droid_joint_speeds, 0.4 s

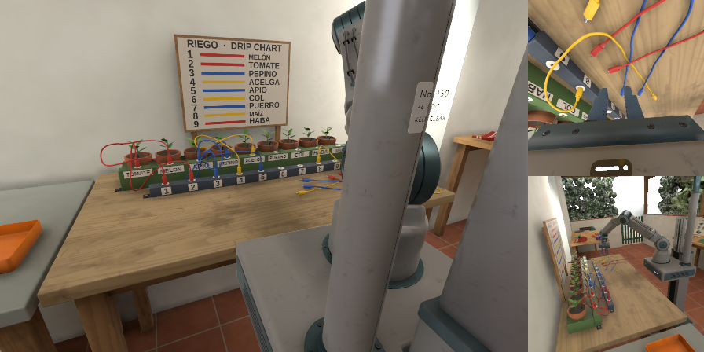R joints 19 48 -36 83 50 81 35, 532 -289 115, 12 46 -88, -97 25 0, 25. Torso joints 508. Base. Camera -228 299 367, 88 -30 -36, -32 -95 1

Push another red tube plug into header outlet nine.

[0.09, -0.21, -0.06, 0.70, 0.76, -0.45, 0.38, 0.78, -0.002, 0.000, 0.000, 0.000]
